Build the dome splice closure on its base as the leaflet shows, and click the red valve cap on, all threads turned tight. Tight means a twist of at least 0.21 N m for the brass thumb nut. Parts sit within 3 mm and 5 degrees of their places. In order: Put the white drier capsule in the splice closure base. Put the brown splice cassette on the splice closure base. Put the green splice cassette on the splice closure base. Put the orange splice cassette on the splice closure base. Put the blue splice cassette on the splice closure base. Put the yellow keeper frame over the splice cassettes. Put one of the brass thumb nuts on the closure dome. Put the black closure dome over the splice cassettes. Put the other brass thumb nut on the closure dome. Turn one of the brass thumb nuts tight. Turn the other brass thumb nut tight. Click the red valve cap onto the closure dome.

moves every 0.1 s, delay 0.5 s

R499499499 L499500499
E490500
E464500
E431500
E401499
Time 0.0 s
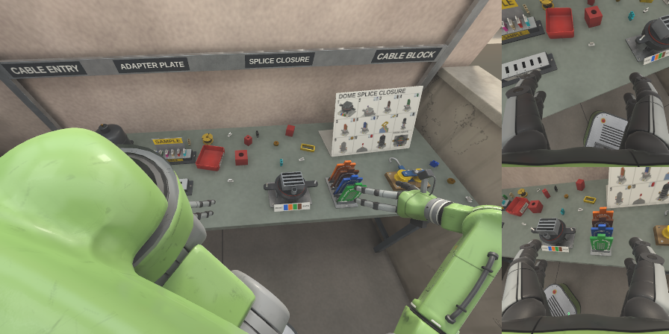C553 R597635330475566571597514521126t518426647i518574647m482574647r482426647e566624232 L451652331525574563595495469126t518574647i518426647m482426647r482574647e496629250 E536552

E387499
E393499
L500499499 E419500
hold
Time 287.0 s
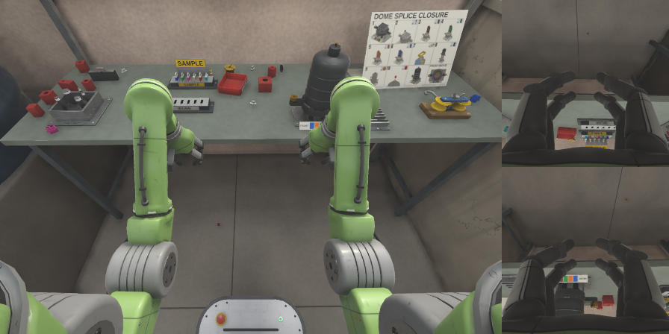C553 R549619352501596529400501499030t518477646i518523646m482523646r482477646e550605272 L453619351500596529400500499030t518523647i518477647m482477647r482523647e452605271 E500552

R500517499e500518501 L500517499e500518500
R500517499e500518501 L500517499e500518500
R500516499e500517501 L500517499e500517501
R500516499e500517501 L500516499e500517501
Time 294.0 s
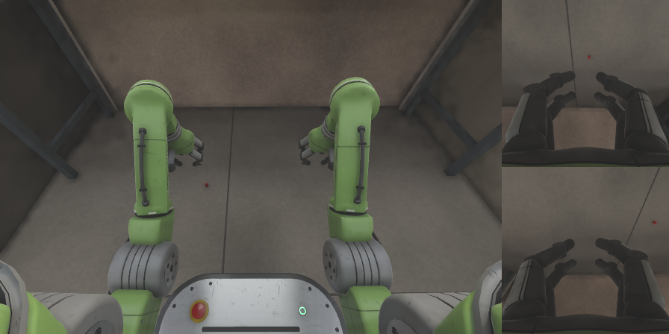C553 R549620352501596529400501499030t518477646i518523646m482523646r482477646e550607273 L453620351500596529400500499030t518523647i518477647m482477647r482523647e452607271 E500552

L498524511506503499500
L497537517509504498500
L496543522512505498500
L495548524514505498500e496538484
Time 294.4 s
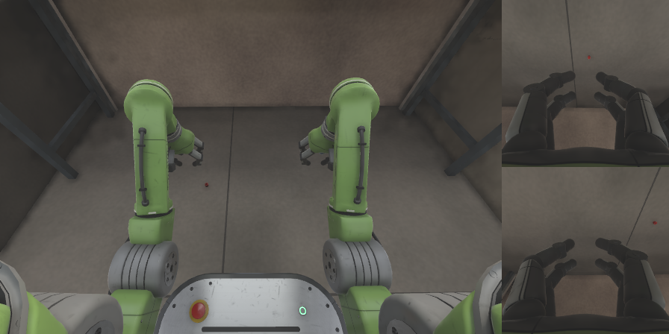C553 R549620352501596529400501499030t518477646i518523646m482523646r482477646e550607273 L453620351500596529400500499030t518523647i518477647m482477647r482523647e452607271 E500552

L495548524514505498500
L495549524514505499500
L496548525514506499500
L495549524514506498500
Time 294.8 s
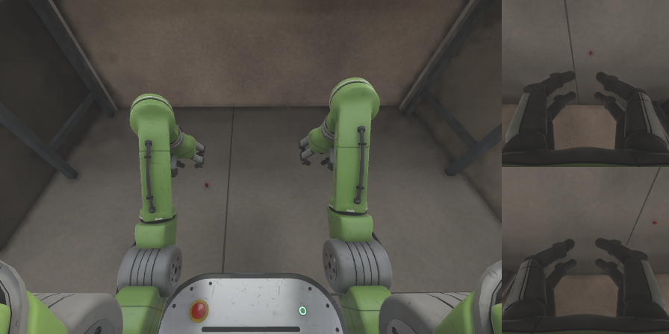C553 R549620352501596529400501499030t518477646i518523646m482523646r482477646e550607273 L453629356502593536400501503030t518523647i518477647m482477647r482523647e451618272 E500552

L495549524515505498500
L495550524514505498500
L496550524514505498500
L496549525514505498500
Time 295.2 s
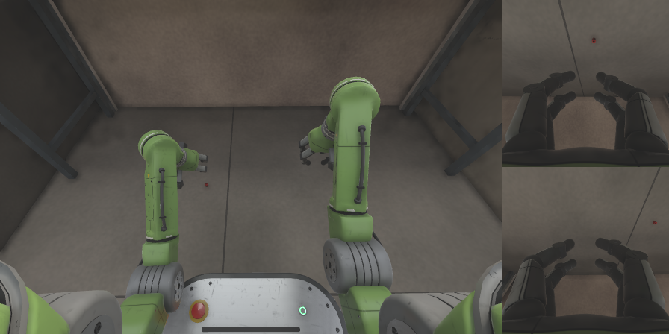C553 R549619352501596529400501499030t518477646i518523646m482523646r482477646e550607273 L451649367508585552401503511030t518523647i518477647m482477647r482523647e450631266 E500552

L496548524514505498500
L496540519512504499500
L497530514509503499500
L498516508505501499500
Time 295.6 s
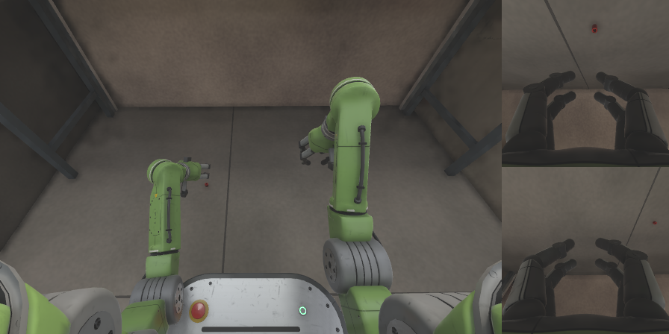C553 R549619352501596529400501499030t518477646i518523646m482523646r482477646e550607273 L449669378515573566402502520030t518523647i518477647m482477647r482523647e449639261 E500552

hold
hold
L500500500
L500500500
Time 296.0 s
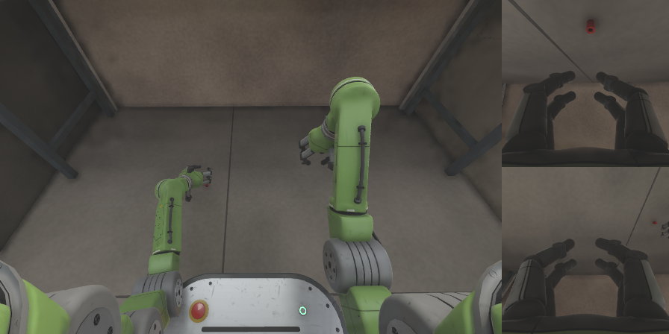C553 R549619352501596529400501499030t518477646i518523646m482523646r482477646e550607273 L448688388523560577404501528030t518523647i518477647m482477647r482523647e448642264 E500552

L500502500
L500515499
L500530499
L500532499
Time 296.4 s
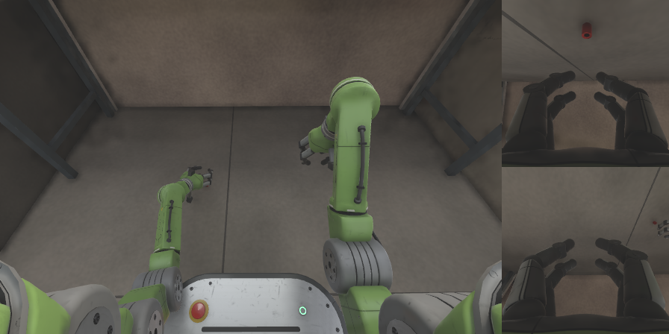C553 R549619352501596529400501499030t518477646i518523646m482523646r482477646e550607273 L447693390524556579404500528030t518523647i518477647m482477647r482523647e447642266 E500552

L499525500
L500518500
L500513500
L500507499
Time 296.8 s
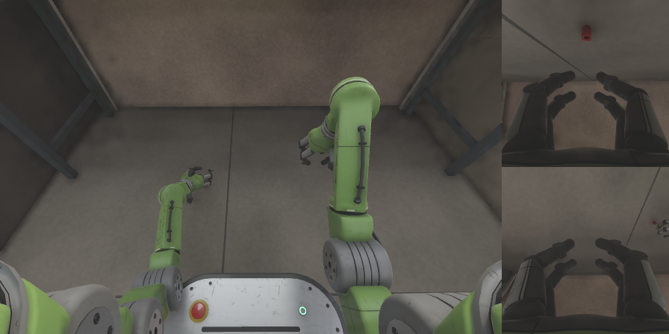C553 R549619352501596529400501499030t518477646i518523646m482523646r482477646e550607273 L447695390524556579404500529030t518523647i518477647m482477647r482523647e447642267 E500552

L500502500
hold
hold
hold
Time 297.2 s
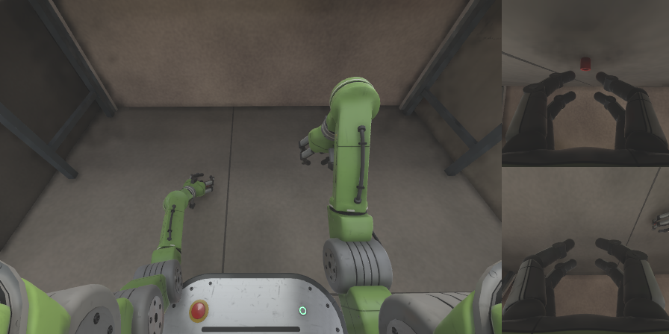C553 R549619352501596529400501499030t518477646i518523646m482523646r482477646e550607273 L447707390524556580404500528030t518523647i518477647m482477647r482523647e446642271 E500552

hold
L500499501
L500499502
hold
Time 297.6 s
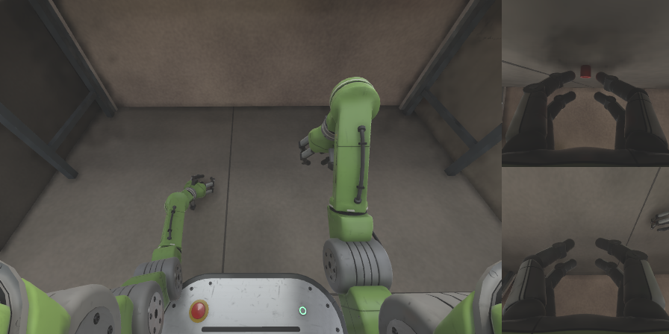C553 R549619352501596529400501499030t518477646i518523646m482523646r482477646e550607273 L447709390524556579404500528030t518523647i518477647m482477647r482523647e446641271 E500552

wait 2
L500500499t500495500i500505500m500505500r500495500
L499501499
L499502499t500495500i500505500m500505500r500495500
L500502500t500495500i500505500m500505500r500495500
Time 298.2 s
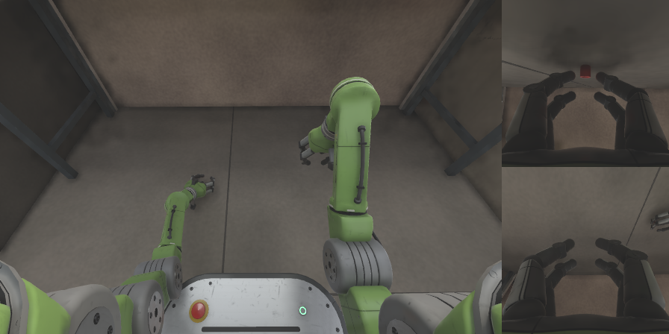C553 R549619352501596529400501499030t518477646i518523646m482523646r482477646e550607273 L447709390524556579404500528030t518523647i518477647m482477647r482523647e446641272 E500552

Lt500495500i500505500m500505500r500495500
Lt500495500i500505500m500505500r500495500
Lt500495500i500505500m500505500r500495500
Lt501500500i500501500m500505500r500495500
Li500500499m500505500r500495500
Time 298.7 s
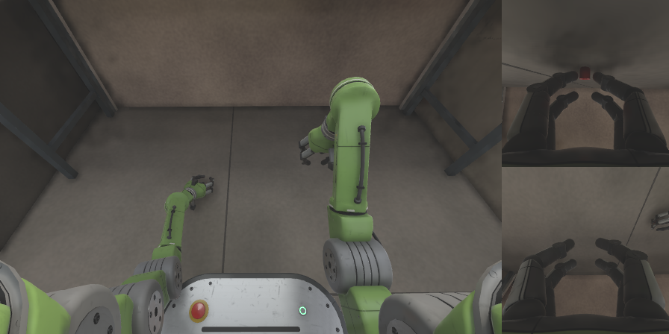C553 R549619352501596529400501499030t518477646i518523646m482523646r482477646e550607273 L447710390524556579404500528020t518518647i518482647m482482647r482518647e446641272 E500552

Lm500505500r500495500
Lm500505500r500494500
Lt500498500i500501500m500503500r500497500
Lt500493497i500509497m500507496r500493496
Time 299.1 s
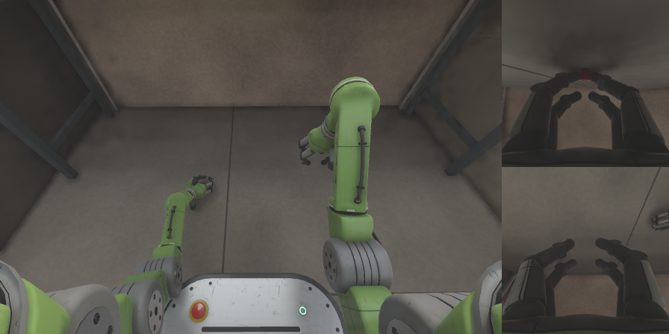C553 R549619352501596529400501499030t518477646i518523646m482523646r482477646e550607273 L447710390524556579404500528012t518513647i518485648m482487647r482512647e446641272 E500552

Lt500488495i500516493m500514492r500486492
Lt500486493i500521490m500518489r500482489
Li500520491m500517491
L500497500r500483491
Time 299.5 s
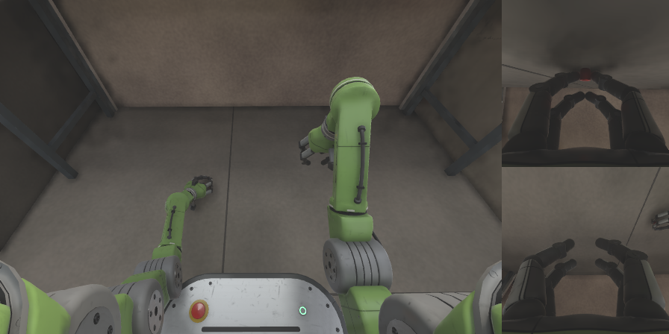C553 R549619352501596529400501499030t518477646i518523646m482523646r482477646e550607273 L447710390524556579404500528014t519515647i518484647m482492647r482507647e446641272 E500552

L500494500
L500488500
L500481500
L500475500
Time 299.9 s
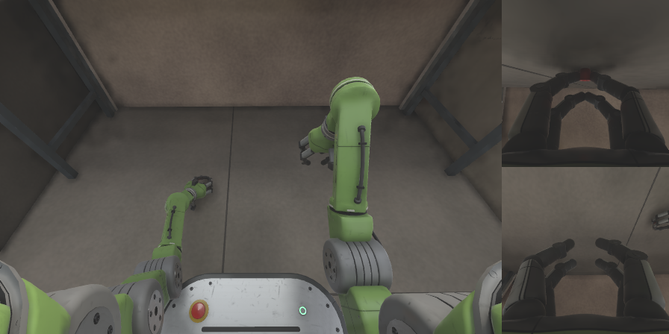C553 R549619352501596529400501499030t518477646i518523646m482523646r482477646e550607273 L447710390524556579404500528010t519512646i518486646m482494645r482505645e446641272 E500552

L500472500
L500476501
L500482501
L500490500
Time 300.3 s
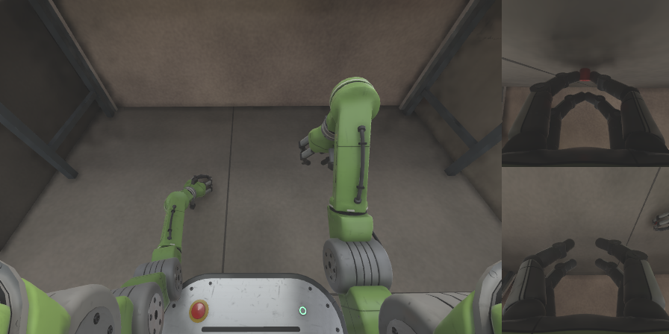C553 R549619352501596529400501499030t518477646i518523646m482523646r482477646e550607273 L447707390524556579404500528010t519512646i518486646m482494645r482505645e446642271 E500552

hold
hold
L500499500
L500497499
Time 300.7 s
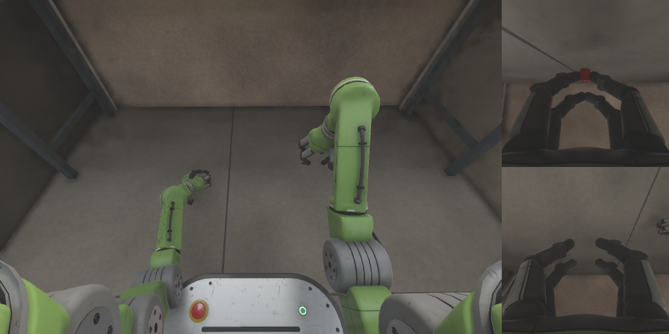C553 R549619352501596529400501499030t518477646i518523646m482523646r482477646e550607273 L447697390524556579404500528010t519512646i518486646m482494645r482505645e447642268 E500552

L501487495498499500500
L502475491496498501500
L504460487493496501500
L504451483491495501500
L504446481491495502500
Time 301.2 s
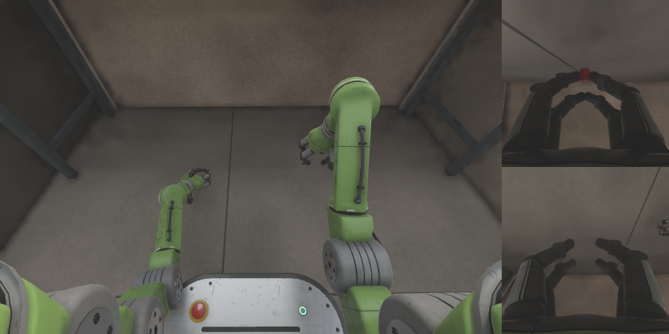C553 R549619352501596529400501499030t518477646i518523646m482523646r482477646e550607273 L447695390524556579404500528010t519512646i518486646m482494645r482505645e447642267 E500552

L504446480490495502500
L504446480490495501500
L504445480490495501500
L504445481490495502500
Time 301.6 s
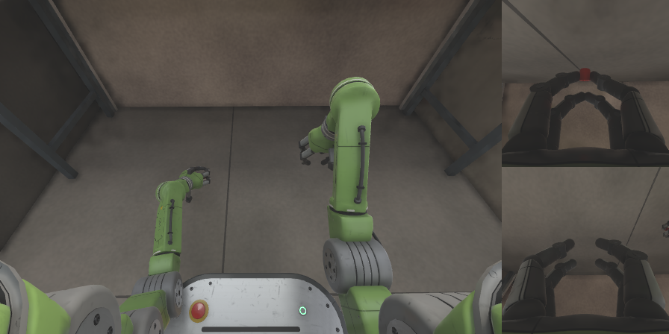C553 R549619352501596529400501499030t518477646i518523646m482523646r482477646e550607273 L448686386521561577403501525010t519512646i518486646m482494645r482505645e448642263 E500552

L505445481490495502500
L505446481489495501500
L505446480489495501500
L504446481490495501500
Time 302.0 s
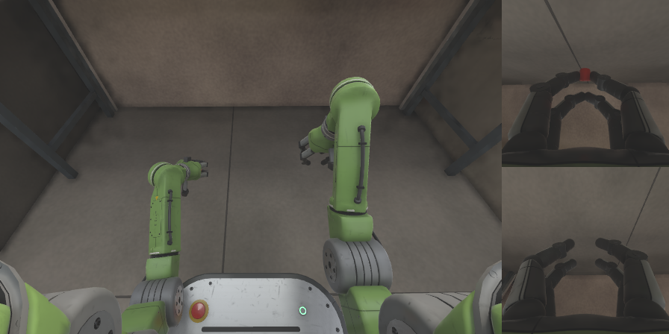C553 R549620352501596529400501499030t518477646i518523646m482523646r482477646e550607273 L449664378514571569402502517010t519512646i518486646m482494645r482505645e449638260 E500552

L504447481490495501500
L504455484491496501500
L503466488493497501500
L502482494e502483507
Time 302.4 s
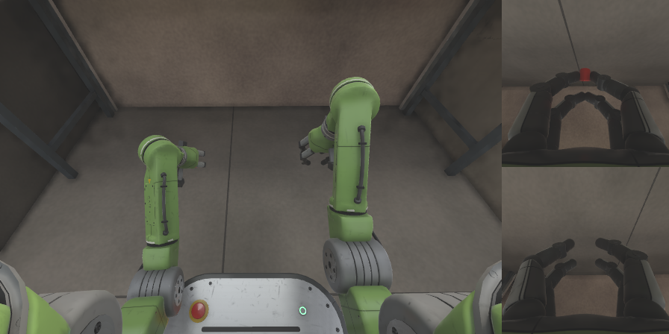C553 R549619352501596529400501499030t518477646i518523646m482523646r482477646e550607273 L451642369507580559400502509010t519512646i518486646m482494645r482505645e450631266 E500552

L501493498e501495504
Le500499502
hold
hold
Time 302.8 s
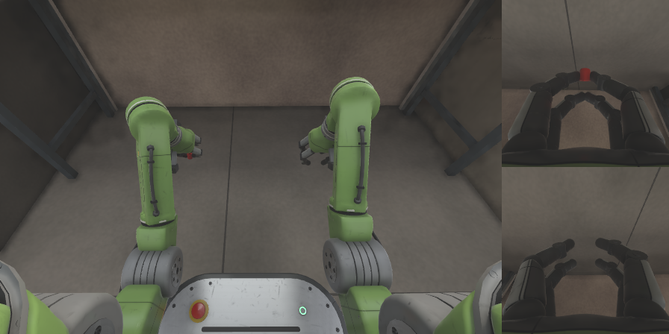C553 R549619352501596529400501499030t518477646i518523646m482523646r482477646e550607273 L452621361501587549400501501010t519512646i518486646m482494645r482505645e452617273 E500552

R500497500e500498500 L500498499e500499502
R500494500e500495500 L500495499e500496502
R500490499e500491500 L499491500e500492501
R500487499e500488500 L499488500e500487501
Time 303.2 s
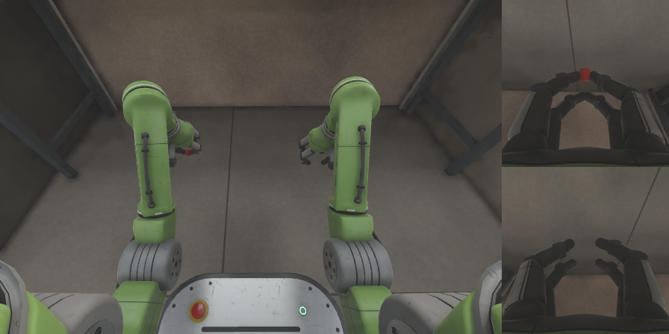C553 R549619352501596529400501499030t518477646i518523646m482523646r482477646e550607273 L453616359500589546400500500010t519512646i518486646m482494645r482505645e452612274 E500552

R500484499e500485500 L500484499e500484501
R500481500e500482501 L500481499e501482501
R500478500e500479501 L500477499e501479502
R500476500e500477501 L500476500e500477502
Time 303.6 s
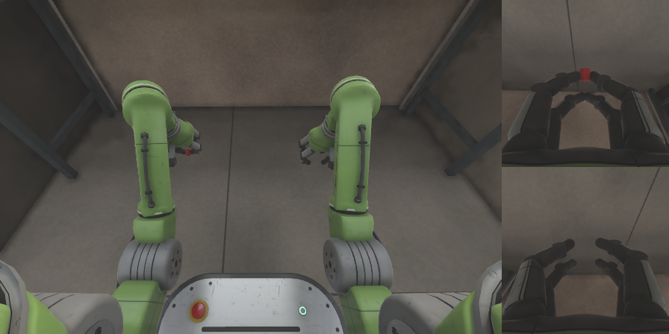C553 R549619352501596529400501499030t518477646i518523646m482523646r482477646e550606273 L453616359501589546400500500010t519512646i518486646m482494645r482505645e452612275 E500552

R500475499e500476500 L500476500e500476501
R500475499e500476500 L500476500e500476501
R500476499e500477500 L500476499e501476501
R500478500e500478500 L501477499e501477500
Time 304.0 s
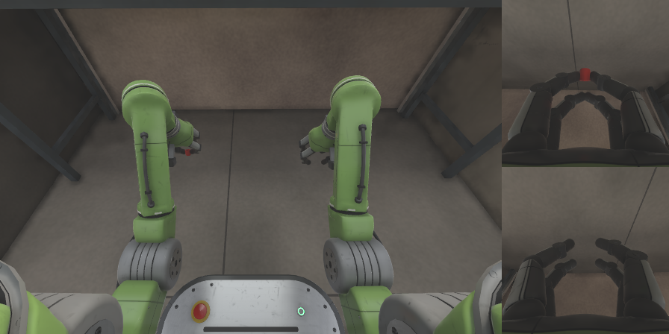C553 R549619352501596529400501499030t518477646i518523646m482523646r482477646e550606273 L453615359500589546400500500010t519512646i518486646m482494645r482505645e452612275 E500552

R500477500e500478500 L501477499e501477500
R500477499e500478500 L500477500e500477501
R500477499e500478500 L500477500e500477501
R500477499e500478501 L500477499e500477501
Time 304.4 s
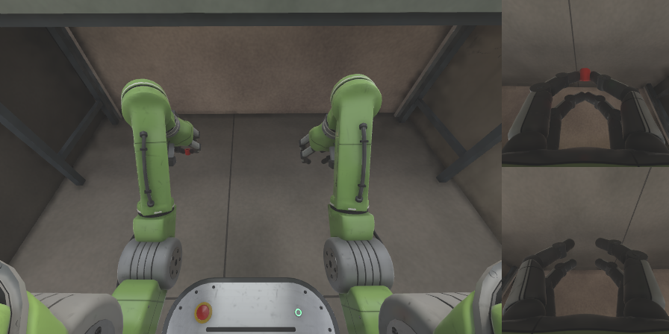C553 R549618352501596529400501499030t518477646i518523646m482523646r482477646e550605273 L453615360500589546400500500010t519512646i518486646m482494645r482505645e452612275 E500552

R500476500e500477501 L500476499e500477501
R500476500e500477501 L500476499e500477501
R500478499e500478500 L500477499e500478501
R500479499e500480500 L500479499e500479500
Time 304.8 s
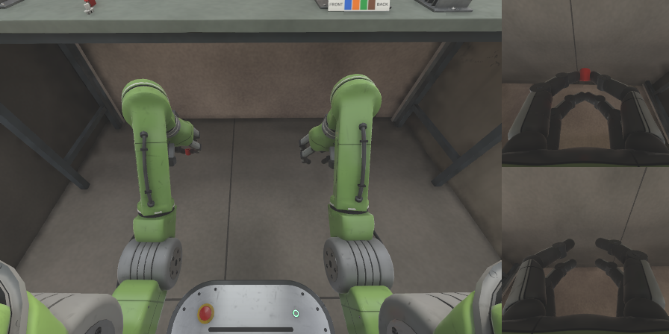C553 R549618352501596529400501499030t518477646i518523646m482523646r482477646e550605273 L453615360500589546400500500010t519512646i518486646m482494645r482505645e452612275 E500552

R500479499e500480501 L500480500e500479500
R500477500e500479501 L500478500t499488495i500521491e500478501
R500478500e500478500 L500477499e500478501
R500477499e500478500 L500476499e500478501
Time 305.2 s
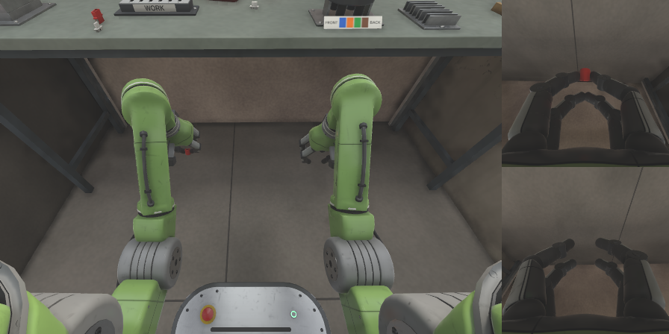C553 R549618352501596529400501499030t518477646i518523646m482523646r482477646e550605273 L453615359500589546400500500010t519512646i518486646m482494645r482505645e452612275 E500552

R500478499e500479500 L500478499e500478501
R500479499e500480501 L500479499e500479501
R500480499e500481501 L500480499e500480501
R500480499e500480501 L500480500e500480501
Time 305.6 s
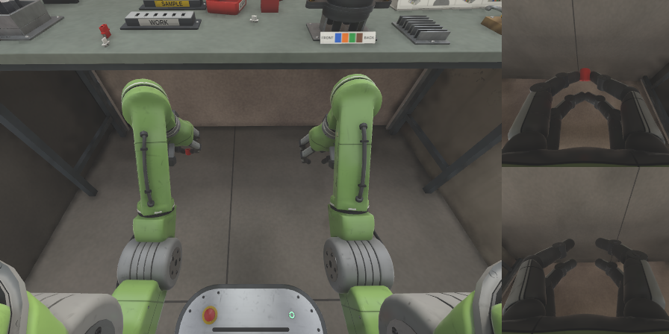C553 R549618352501596529400501499030t518477646i518523646m482523646r482477646e550605273 L453615360501589546400500500010t519512646i518486646m482494645r482505645e452612275 E500552

R500480500e500480500 L500480500e500480501
R500479500e500479501 L500479499e500479501
R500479499e500480501 L500479499e500479501
R500479499e500480501 L500479499e500479501
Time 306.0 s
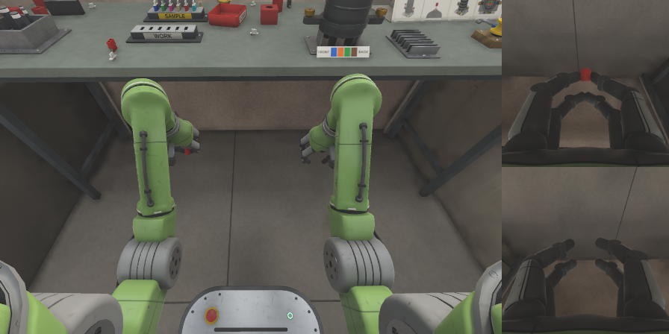C553 R549618352501596529400501499030t518477646i518523646m482523646r482477646e550605273 L453615359500589546400500500010t518513646i518487646m482494645r482505645e452612275 E500552

R500479499e500480501 L500479499e500479501
R500478499e500479501 L500479499e500479501
R500479499e500480500 L500480499e500480501
R500481499e500481500 L500480499e500480501
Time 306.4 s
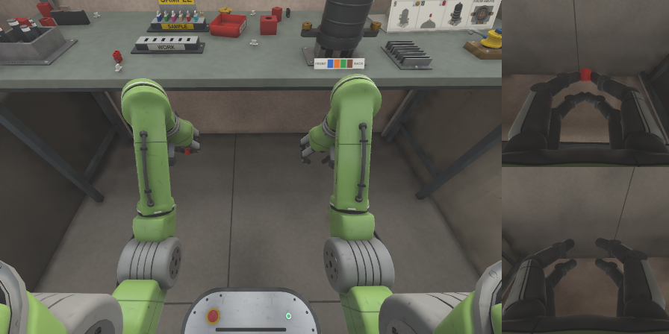C553 R549618352501596529400501499030t518477646i518523646m482523646r482477646e550605273 L453615359500589546400500500010t518513646i518487646m482494645r482505645e452612275 E500552

R500481499e500481501 L500480499t501487494i499519491e500480501
R500480500e500481501 L500480499e500480501
R500480500e500481501 L500480500e500481501
R500481499e500482501 L500481500e500481501
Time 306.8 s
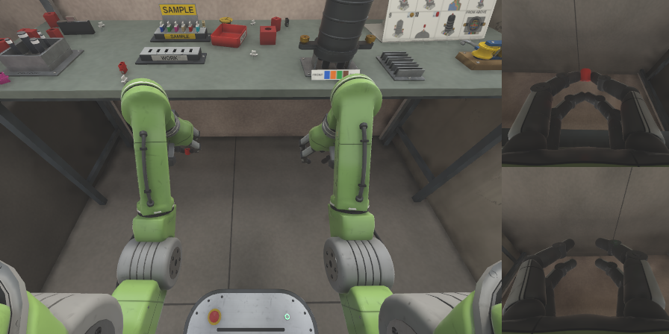C553 R549618352501596529400501499030t518477646i518523646m482523646r482477646e550605273 L453615359500589546400500500010t518513646i518487646m482494645r482505645e452612275 E500552

R500481499e500482500 L500481499i499519491e500482501
R500482499e500482500 L500482499i499519491e500482501
R500484499e500484500 L500484499i499519491e500484500
R500487499e500487500 L500487499i499519491e500486500
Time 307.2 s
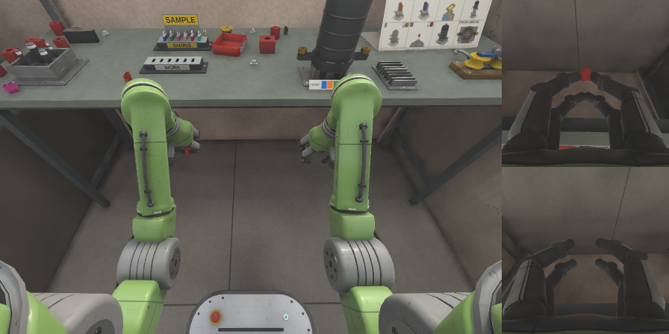C553 R549618352501596529400501499030t518477646i518523646m482523646r482477646e550605273 L453615359500589546400500500010t519513646i518487646m482494645r482505645e452612275 E500552

R500490499e500491500 L500490499e500489500
R500494499e500495501 L500494499e500493500
Le500498501
Re500499501 Le500499501
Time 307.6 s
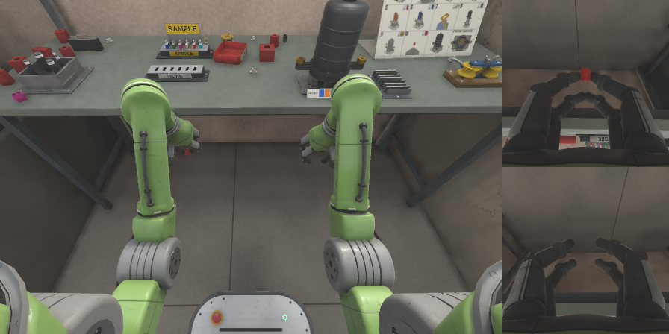C553 R549618352501596529400501499030t518477646i518523646m482523646r482477646e550605273 L453615359500589546400500500010t519513646i518487646m482494645r482505645e452612275 E500552

hold
hold
hold
R500498499 L500498499
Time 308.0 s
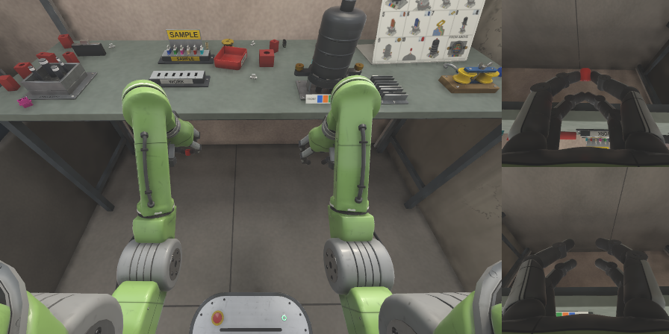C553 R549619352501596529400501499030t518477646i518523646m482523646r482477646e550606273 L453615359500589546400500500010t519513646i518487646m482494645r482505645e452612274 E500552

R500496499 L500496499
R500493499e500494501 L500493499e500493501
R500489500e500490501 L499489499e500489501
R500485500e500486501 L499486499e500486501
R500483499e500484501 L500483499e500483501
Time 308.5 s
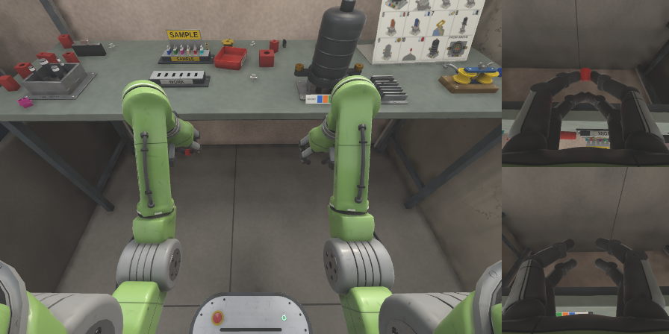C553 R549619352501596529400501499030t518477646i518523646m482523646r482477646e550606273 L453615359500589546400500500010t519513646i518487646m482494645r482505645e452612274 E500552

R500480499e500481501 L500480500e501480502
R500477499e500478501 L500477499e501478502
R500474499e500475501 L500474499e500475502
R500474499e500475501 L500474499e500475502
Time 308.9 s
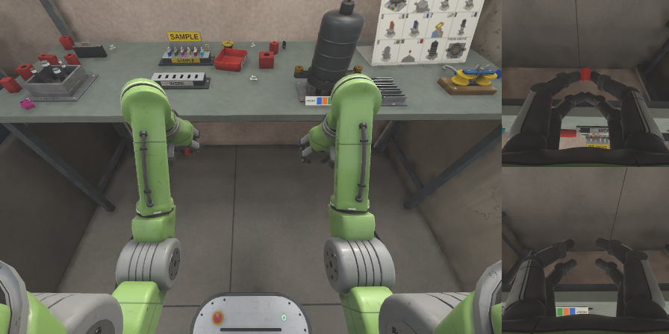C553 R549618352501596529400501499030t518477646i518523646m482523646r482477646e550606273 L453615359501589546400500500010t519513646i518487646m482494645r482505645e452612274 E500552

R500476499e500476501 L500475499e500476501
R500476499e500477500 L500476499e500477501
R500477499e500478500 L500478499e500477501
R500477499e500478501 L500477499e500477501
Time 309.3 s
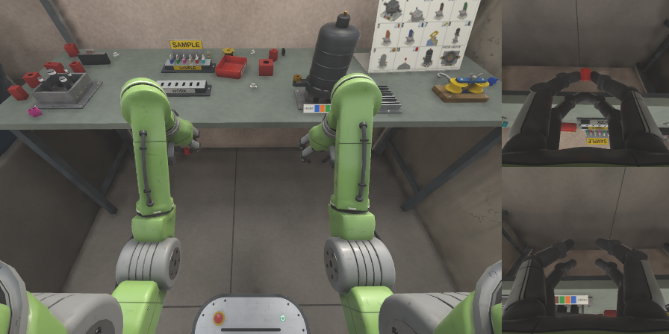C553 R549617352501596529400501499030t518477646i518523646m482523646r482477646e550606273 L453614359500589546400500500010t519513646i518487646m482494645r482505645e452612274 E500552

R500477499e500477501 L500476499e500477501
R500476499e500477501 L500476499e500477501
R500477499e500478501 L500477499e500477501
R500478499e500479501 L500478499e500478501
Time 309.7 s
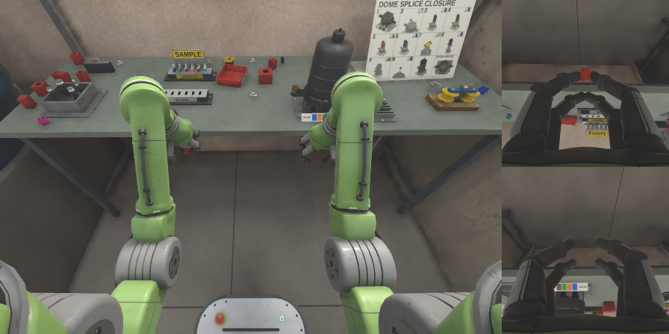C553 R549617352501596529400501499030t518477646i518523646m482523646r482477646e550605273 L453614359500589546400500500010t519513646i518487646m482494645r482505645e452612275 E500552

R500478499e500478501 L500478499e500478501
R500478499e500479501 L500478499e500478501
R500478499e500479501 L500478499e500479501
R500479499e500480501 L500480499e500480501
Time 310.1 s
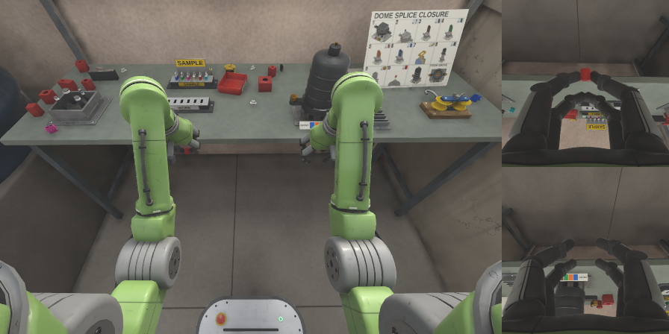C553 R549617352501596529400501499030t518477646i518523646m482523646r482477646e550605273 L453614359500589546400500500010t519513646i518487646m482494645r482505645e452612275 E500552

R500479499e500480500 L500479499e500480501
R500479499e500480500 L500479499e500479501
R500478499e500479501 L500477499e500478501
R500478499e500479501 L500478499e500478501
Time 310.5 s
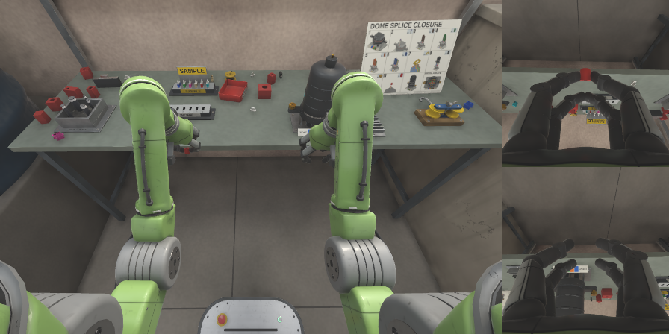C553 R549617352501596529400501499030t518477646i518523646m482523646r482477646e550605273 L453614359501589546400500500010t519513646i518487646m482494645r482505645e452611275 E500552

R500479499e500479501 L500479499e500479501
R500478499e500479501 L500479499e500479501
R500478499e500479501 L500478499e500479501
R500479499e500480500 L500479498e500480501
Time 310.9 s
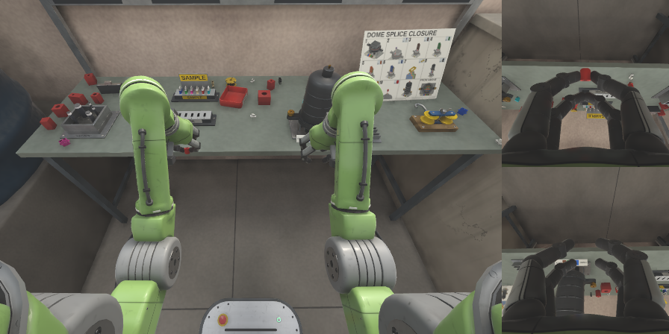C553 R549617352501596529400501499030t518477646i518523646m482523646r482477646e550605273 L453614359501589546400500500010t519513646i518487646m482494645r482505645e452612275 E500552

R500479498e500480500 L500479498e500480501
R500479498e500480501 L500479499e500479501
R500479499e500480501 L500479499e500479501
R500479499e500480501 L500479499e500479501
